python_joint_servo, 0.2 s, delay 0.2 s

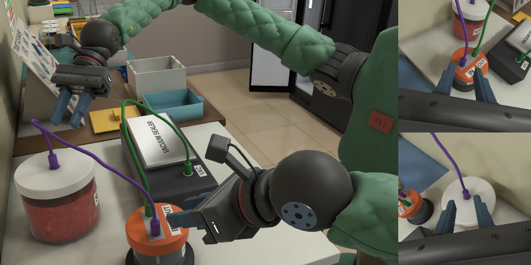R joints -41 121 45 107 -65 26 -4, 846 -312 208, 64 53 -55, 63 -77 0, 32. L joints 100 47 -89 110 -73 39 -11, 784 16 171, 29 -79 -55, -94 -34 -1, 32. Torso joints 480. Camera 1015 383 539, -51 -72 -48, -82 58 -1
right.servo_j([-0.718, 2.105, 0.786, 1.876, -1.133, 0.458, -0.078])
right.gripper.move(0.032)
left.servo_j([1.745, 0.815, -1.555, 1.919, -1.272, 0.675, -0.184])
left.gripper.move(0.032)
torso.move(0.480)

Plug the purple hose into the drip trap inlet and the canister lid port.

right.servo_j([-0.684, 2.072, 0.801, 1.883, -1.117, 0.513, -0.091])
left.servo_j([1.759, 0.843, -1.530, 1.924, -1.232, 0.711, -0.207])
